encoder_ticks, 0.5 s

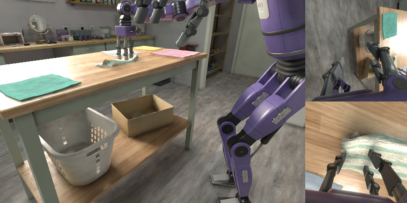R joints 80 43 -44 65 64 -93 62, 696 -184 872, 0 0 -100, 51 86 0, 60. L joints 67 127 -70 107 -42 41 43, 471 504 1054, 41 -23 -88, 77 -44 47, 74. Torso joints 458. Camera 471 881 1063, 6 -91 -41, -100 -7 1
2955,2538,1550,2792,2772,991,2759,60,2806,3494,1256,3268,1570,2513,2536,74,458

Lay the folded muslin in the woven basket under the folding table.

2951,2540,1549,2795,2770,994,2758,50,2805,3494,1258,3267,1569,2514,2538,74,458
